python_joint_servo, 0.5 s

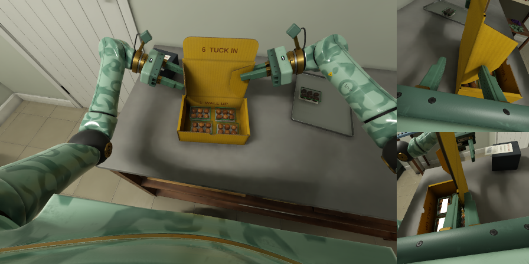R joints 65 31 -52 70 144 -84 -50, 573 -75 179, -7 92 -38, 100 7 -3, 7. L joints 44 10 0 73 120 -122 -32, 566 123 142, 2 -93 -38, -100 -2 0, 57. Torso joints 277. Base. Head 8 61. Camera 156 9 534, 48 7 -87, 14 -99 0
right.servo_j([1.128, 0.533, -0.903, 1.228, 2.515, -1.462, -0.873])
right.gripper.move(0.007)
left.servo_j([0.776, 0.181, -0.006, 1.282, 2.100, -2.122, -0.552])
left.gripper.move(0.057)
torso.move(0.277)
base.move(0.000, 0.000, 0.000)
head.move(0.141, 1.061)

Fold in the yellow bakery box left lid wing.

right.servo_j([1.122, 0.534, -0.902, 1.241, 2.502, -1.441, -0.871])
left.servo_j([0.774, 0.119, -0.028, 1.298, 2.012, -2.059, -0.562])
left.gripper.move(0.012)
